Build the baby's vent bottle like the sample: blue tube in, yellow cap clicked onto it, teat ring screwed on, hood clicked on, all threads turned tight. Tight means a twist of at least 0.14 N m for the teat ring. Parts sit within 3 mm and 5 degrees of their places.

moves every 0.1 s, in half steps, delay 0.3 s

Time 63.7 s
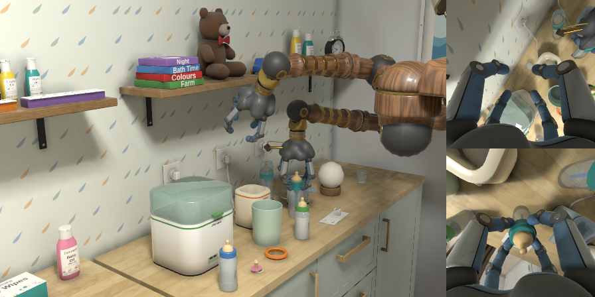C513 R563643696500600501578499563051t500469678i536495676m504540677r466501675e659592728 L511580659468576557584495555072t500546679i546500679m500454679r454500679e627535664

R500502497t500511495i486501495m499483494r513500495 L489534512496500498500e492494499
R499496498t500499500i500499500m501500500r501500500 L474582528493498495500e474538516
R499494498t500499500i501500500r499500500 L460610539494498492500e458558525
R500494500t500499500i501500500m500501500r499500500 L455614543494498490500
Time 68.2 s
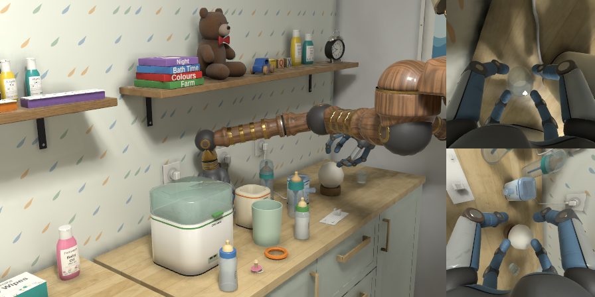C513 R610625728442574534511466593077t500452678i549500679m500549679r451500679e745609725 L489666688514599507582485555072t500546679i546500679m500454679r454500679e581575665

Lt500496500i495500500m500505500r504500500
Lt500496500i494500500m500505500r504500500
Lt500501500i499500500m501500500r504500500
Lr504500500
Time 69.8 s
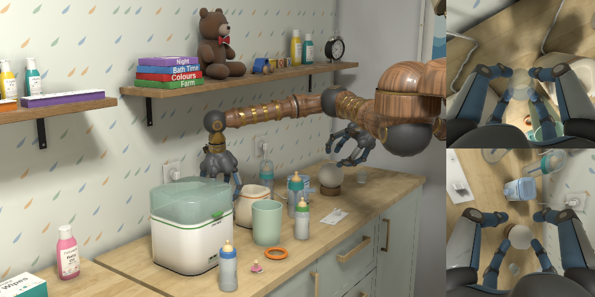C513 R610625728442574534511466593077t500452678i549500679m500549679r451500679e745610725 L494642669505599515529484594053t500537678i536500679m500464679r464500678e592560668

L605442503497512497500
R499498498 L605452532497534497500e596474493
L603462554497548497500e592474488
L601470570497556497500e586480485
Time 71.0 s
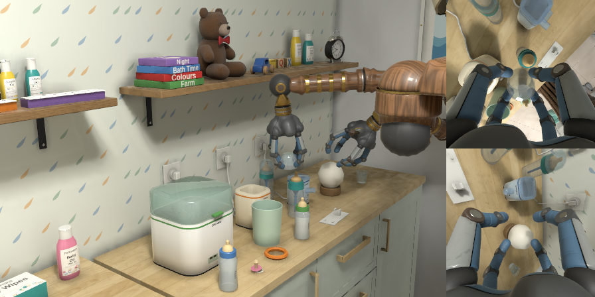C513 R610625728442574534511466593077t500452678i549500679m500549679r451500679e745609725 L556618691512599506576487564053t500537678i536500679m500464679r464500678e648543661

L503502500
hold
Lt500476488i464499480
hold
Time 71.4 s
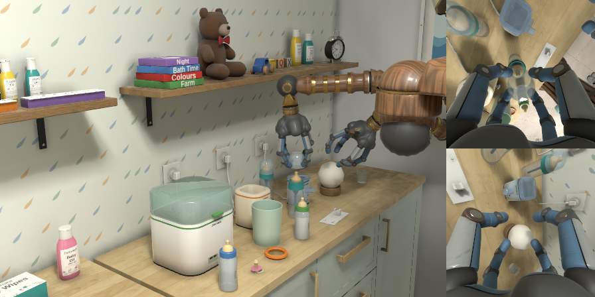C513 R610625728442574534511466593077t500452678i549500679m500549679r451500679e745609725 L563620696513599504582487555053t500537678i536500679m500464679r464500678e652545660

hold
L500504497
L500510497
L499520498
L497528497500500503500
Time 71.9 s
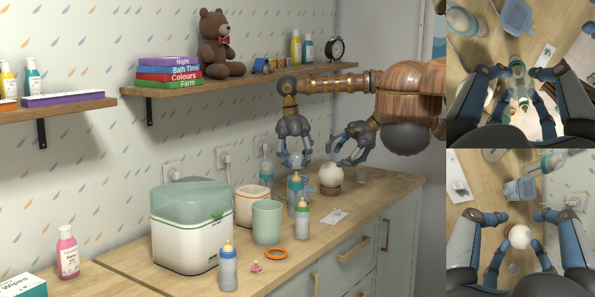C513 R610625728442574534511466593077t500452678i549500679m500549679r451500679e745609725 L563620696513599504582487555053t500536678i536500679m500464679r464500678e652545660

L497532497
L499530498e495516504
L499528498e497510503
L500526497
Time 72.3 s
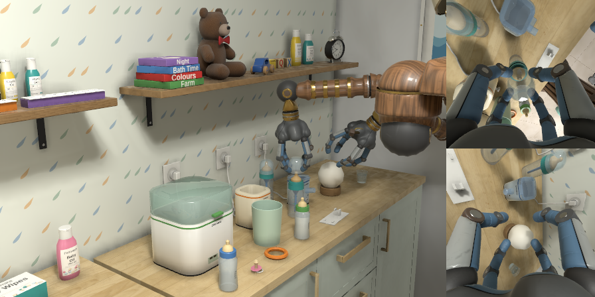C513 R610625728442574534511466593077t500452678i549500679m500549679r451500679e745609725 L563625696512599504582488555053t500536678i536500679m500464679r464500678e652548660

L502522496
L500522497
L500522497
L499520496
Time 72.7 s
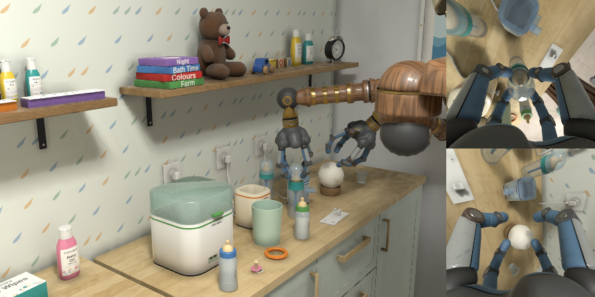C513 R610625728442574534511466593077t500452678i549500679m500549679r451500679e745609726 L563631697512599504582488555053t500536678i536500679m500464679r464500678e652551660

L499518496
L500518497
L500524497
L500528497
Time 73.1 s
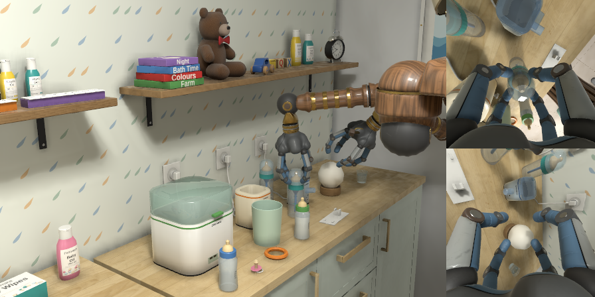C513 R610625728442574534511466593077t500452678i549500679m500549679r451500679e745609725 L563636697512599504582488555053t500536678i536500679m500464678r464500678e652554661

L500530497
L500530497497500500500
L500528497
L500522497
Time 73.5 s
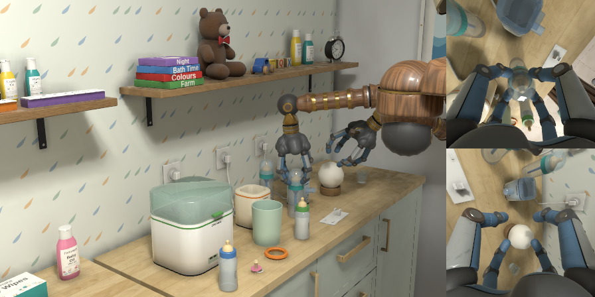C513 R610625728442574534512466593077t500452678i549500679m500549679r451500679e745609725 L563636697512599505582487555053t500536678i536500678m499464678r464500678e652555661

L502514496
L502504496e500498500
L500494494e502490499
L500486494
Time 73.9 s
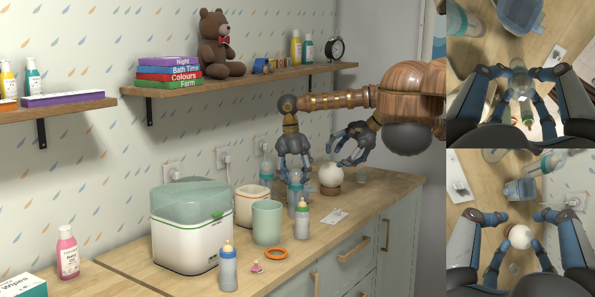C513 R610625728442574534511466593077t500452678i549500679m500549679r451500679e745609725 L562636697512599505583487555053t500536678i536500678m499464678r464500678e652555661

L502482496
L502482496
hold
hold
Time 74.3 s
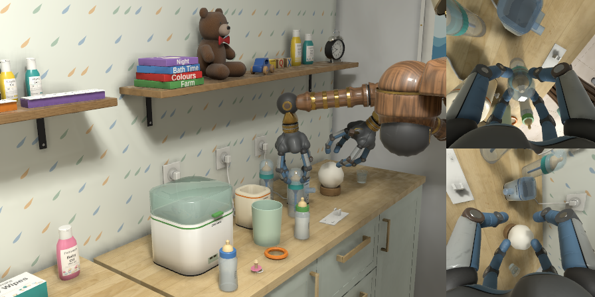C513 R610625728442574534511466593077t500452678i549500679m500549679r451500679e745609726 L562635697512599504582488555053t500536678i536500678m499464678r464500678e652553661

L499498498
hold
hold
hold
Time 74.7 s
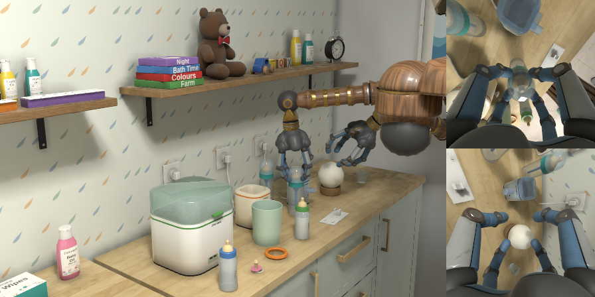C513 R610625728442574534511466593077t500452678i549500679m500549679r451500679e745609725 L563633697512599504582488555053t500536678i536500678m499464678r464500678e653553661

L500500497
L500504497
L500508497
L499510496i464501480
L499508496
L500506497t500482492i472500487m501528487r526500488
